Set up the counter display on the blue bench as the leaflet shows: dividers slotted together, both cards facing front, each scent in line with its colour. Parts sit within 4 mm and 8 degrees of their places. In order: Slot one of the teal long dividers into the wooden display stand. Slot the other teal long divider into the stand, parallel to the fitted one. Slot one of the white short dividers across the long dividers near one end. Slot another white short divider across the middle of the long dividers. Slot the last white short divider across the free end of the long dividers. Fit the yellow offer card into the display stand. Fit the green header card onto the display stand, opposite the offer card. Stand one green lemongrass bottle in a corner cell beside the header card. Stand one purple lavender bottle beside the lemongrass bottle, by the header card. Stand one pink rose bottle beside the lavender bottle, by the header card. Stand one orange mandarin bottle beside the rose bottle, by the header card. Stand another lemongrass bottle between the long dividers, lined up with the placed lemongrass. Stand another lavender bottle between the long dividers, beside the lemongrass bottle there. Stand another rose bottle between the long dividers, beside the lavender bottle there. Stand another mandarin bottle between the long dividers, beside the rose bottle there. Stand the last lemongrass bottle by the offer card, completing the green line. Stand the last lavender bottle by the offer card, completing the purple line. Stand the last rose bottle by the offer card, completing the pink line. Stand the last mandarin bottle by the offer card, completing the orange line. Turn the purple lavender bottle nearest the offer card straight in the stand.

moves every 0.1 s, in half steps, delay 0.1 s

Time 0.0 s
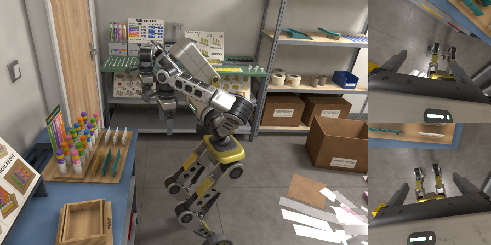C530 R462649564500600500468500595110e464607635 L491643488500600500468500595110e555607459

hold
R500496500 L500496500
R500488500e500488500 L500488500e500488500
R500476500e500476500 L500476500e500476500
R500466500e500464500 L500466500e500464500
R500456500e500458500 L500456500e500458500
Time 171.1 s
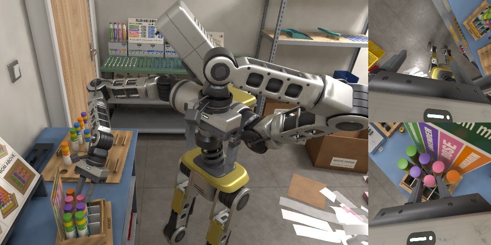C530 R422684425470582451413499550033e419621519 L521597378500600500432500574110e591560378

hold
hold
R502488506
R504474512500500500511
R502456522
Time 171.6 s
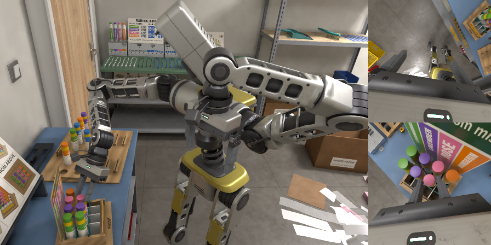C530 R422682426470582451413499550038e419620521 L521597378500600500432500574110e591560378

R497448536
R479454558
R462468577
R450478587
R446482591500498498500
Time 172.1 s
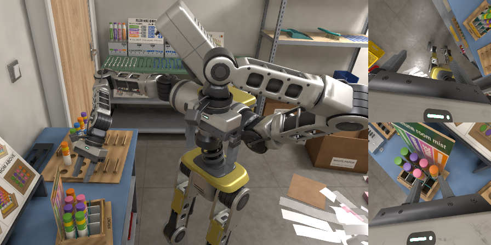C530 R416672443470582451413499550044e424614540 L521597378500600500432500574110e591560378

R444486591
R444488593
R444490593
R444492593500498500500
R444496593
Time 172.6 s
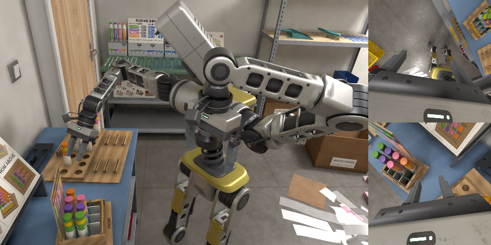C530 R401668467472582450413500549044e439611562 L521597378500600500432500574110e591560378

R444498595
R444500595e545500537
R444500593e539504529 Le498502502
R444502591500498500500e528502521
R446506591e520498516
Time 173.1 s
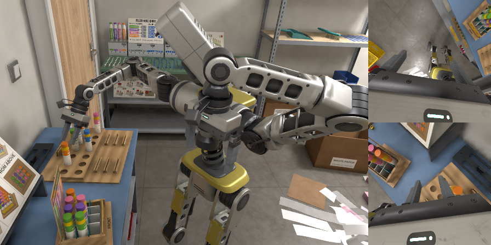C530 R386668493472582450412500548044e451610571 L521597378500600500432500574110e591561378

R452520583500498500500e512502510
R459530569e502504504
R475536543e496502498
R490532518e494500496
R498518504e494500498
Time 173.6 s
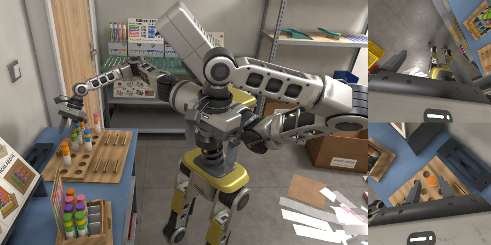C530 R378675508473582449412500547044e452611572 L521597378500600500432500574110e591561378

Re498502500
hold
R500500500
R500502500
R498510498
R498520496
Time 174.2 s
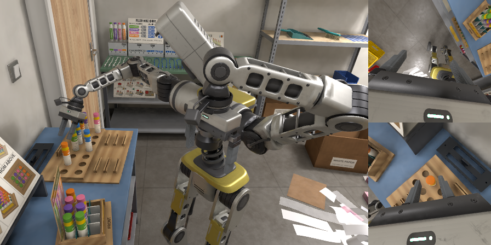C530 R378676508473582450412500548044e451611572 L521597378500600500432500574110e591561378

R498532494
R498542494
R498538496
R498528498
R500514498
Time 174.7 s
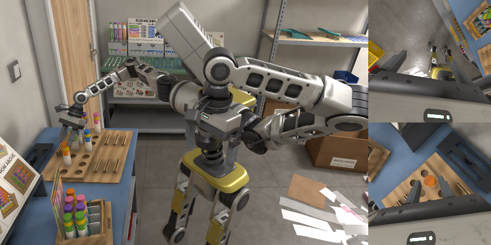C530 R377685506473582450412500548044e448611569 L521597378500600500432500574110e591561378

hold
R500500500
R500500500500500500479
R500500500
hold
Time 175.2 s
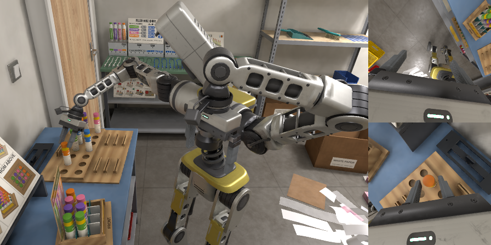C530 R377686506472582450412500548027e447611569 L521597378500600500432500574110e591561378

hold
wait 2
R500486500
R500472500
R504456500
R512450500
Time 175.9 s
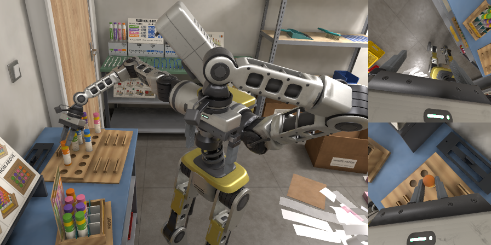C530 R377682506473582450412500548027e449611570 L521597378500600500432500574110e591561378

R538452497
R562458491e549498529 Le500498500
R577464468e543498525
R577466442e524496514
R560474419500500500500e492496496
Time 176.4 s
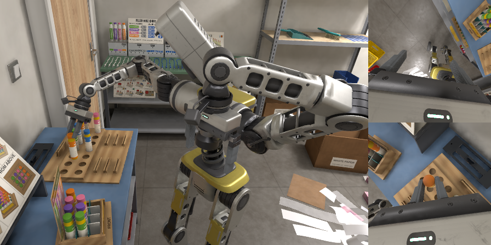C530 R391671502472582450412499548027e459610576 L521597378500600500432500574110e591560378

R544482401
R534486393500502498500
R532488391
R534488393498502500500
R542488397
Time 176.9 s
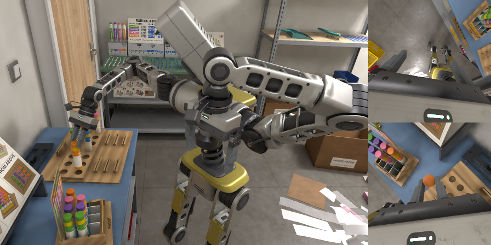C530 R402666475472582450413500549027e444610566 L521597378500600500432500574110e591560378

R550486401
R558486405
R562490411
R560496415e444502413
R546510417498502498500
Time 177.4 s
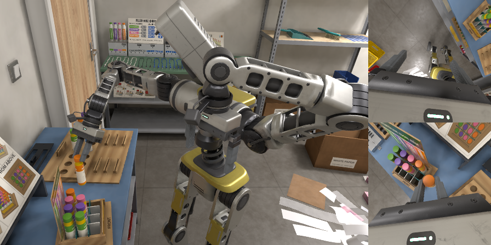C530 R416663450472582450413500549027e427612546 L521597378500600500432500574110e591560378

R529522425
R511528446
R497524468500500500500
R496514488
hold
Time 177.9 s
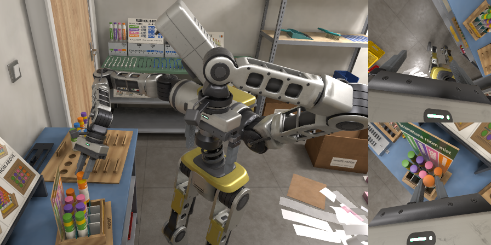C530 R420669435472582450413500550027e421615532 L521597378500600500432500574110e591560378

R500500500
hold
hold
R496504500500500502500
R494512498502500502500
R496526498
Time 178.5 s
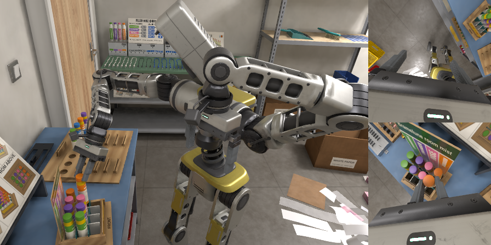C530 R420670435471582450413499550027e421615532 L521597378500600500432500574110e591560378

R500536498
R500542500
R500542502
R500538500
R500534500
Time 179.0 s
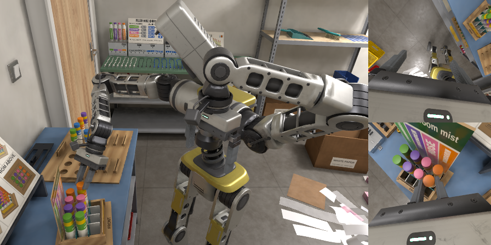C530 R419681434471582451413499550027e421619530 L521597378500600500432500574110e591560378

R500526500
R500516500500500500510
R500508500500500500506
hold
hold
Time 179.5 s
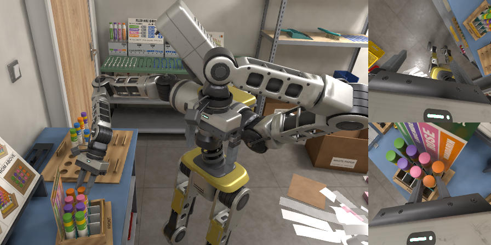C530 R419685434471582451413499550033e421621530 L521597378500600500432500574110e591560378

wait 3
R504486506
R506468512500500500511e500478516
R504448522
R501432534500502500500
R489420548500504500500
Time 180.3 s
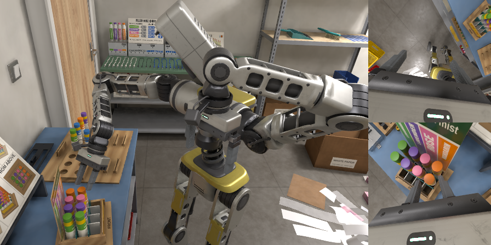C530 R420677438471582451413499550044e422616535 L521597378500600500432500574110e591560378

R477416562500508500500
R469418573500512500500
R464424577500516500500
R460432583500518500500
R458440589500520500500
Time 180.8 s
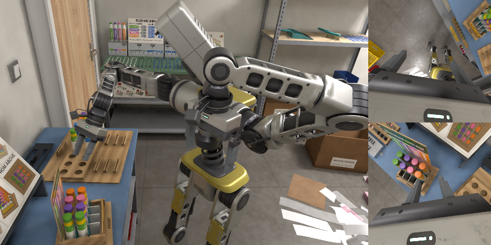C530 R413655456466582454419499558044e433610555 L521597378500600500432500574110e591560378

R456450595500524500500
R454462599500524500500
R452480603502524500500
R450494605502524500500e565510549
R450512605500524500500e565512543 Le498502502
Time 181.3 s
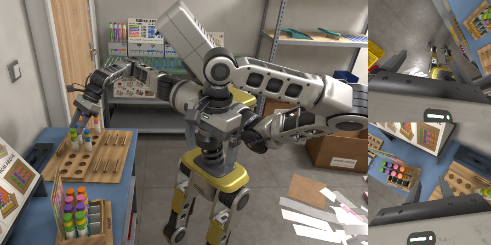C530 R402645482457582462433499574044e451611572 L521597378500600500432500574110e591561378

R452524603500524500500e565510537
R454538601500522500500e559506529
R456546597500520500500
R456552595500520500500
R458552595500520500500
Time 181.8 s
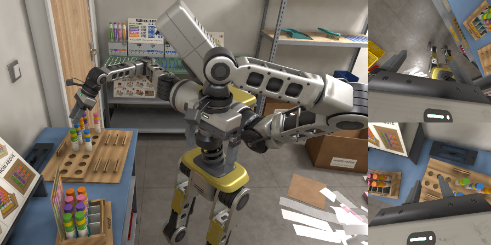C530 R389654509451582471449500586044e466612579 L521597378500600500432500574110e591560378

R458552595500518500500e524504508
R460554591502516500500e518508506
R466560579500516500500
R471562563500514502500
R483554538502510500500
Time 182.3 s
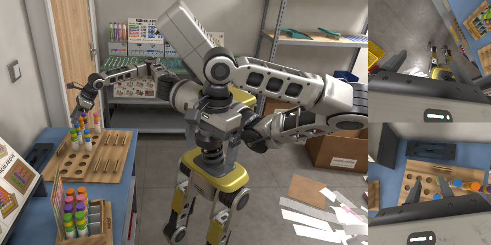C530 R379669532447582479463500593044e470613580 L521597378500600500432500574110e591560378

R492538516
R498520504500502500500
hold
hold
hold
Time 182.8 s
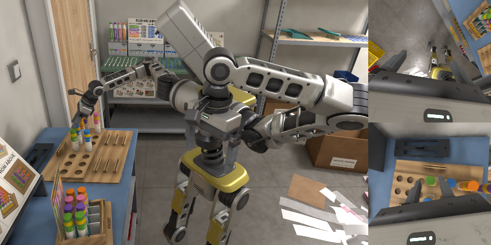C530 R378676536446582481466500594044e468613580 L521597378500600500432500574110e591560378

R500508500
R498520498
R496534498
R496540498
R496536498e486506494
R498526498e492510496
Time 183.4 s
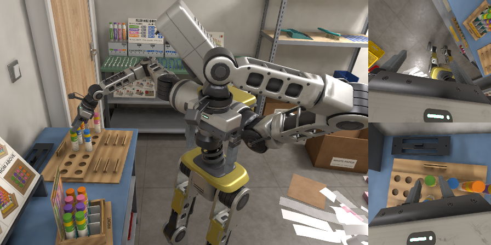C530 R377683535446582481466500594044e465613579 L521597378500600500432500574110e591560378

R498514498e496508498
Re500502500
hold
R500500500500500500479
hold
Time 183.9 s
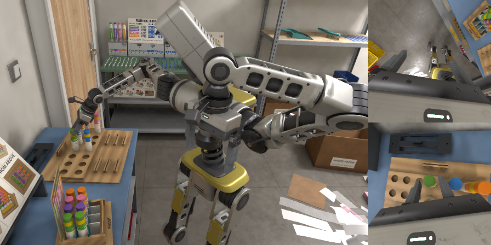C530 R376686535446582481466500594043e465614579 L521597378500600500432500574110e591560378

R500500500
hold
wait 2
R500486500
R500470500
R500454500
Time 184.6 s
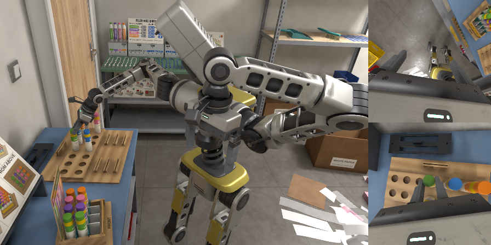C530 R376684535446582481466500594027e465614579 L521597378500600500432500574110e591560378

R502446498
R504446496
R508452486500496502500
R521464462500492502500
R539476435500490500500
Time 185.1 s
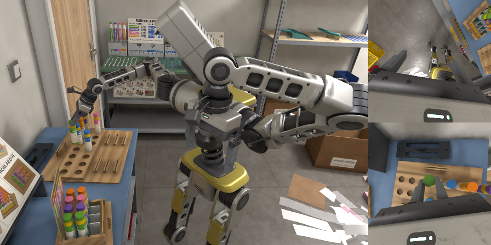C530 R378671533446582480464499593027e469612580 L521597378500600500432500574110e591560378

R550486415500486500500e496504498
R556490403500484500500e488504496
R558492399498484500500e480504492
R560494401498482498500e470502487
R560496401500482498500e460502483
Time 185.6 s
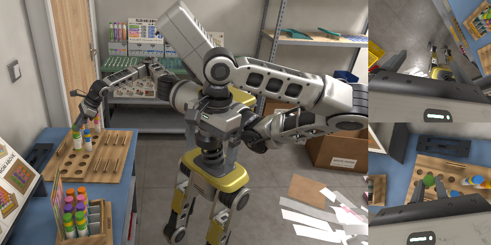C530 R392668509449581473453500588027e465613579 L521597378500600500432500574110e591560378

R560496401500484500500
R560494399500484500500
R560494401500484500500
R560494401500482500500
R560492401498482500500
